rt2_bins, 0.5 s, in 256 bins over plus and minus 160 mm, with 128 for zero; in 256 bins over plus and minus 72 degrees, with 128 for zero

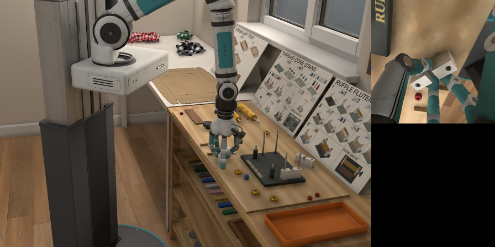R 414 155 33, 0 0 -100, -100 -1 0, 15, tips 0 -15 146, 109 -35 133, 8 13 146, -8 13 146, -109 -35 133. Base. Camera 838 -1255 792, -35 85 -40, 92 39 3

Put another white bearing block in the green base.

0 129 129 145 128 128 128 254 128 129 127 124 129 131 128 126 127 128 127 128 132 129 132 128 128 128
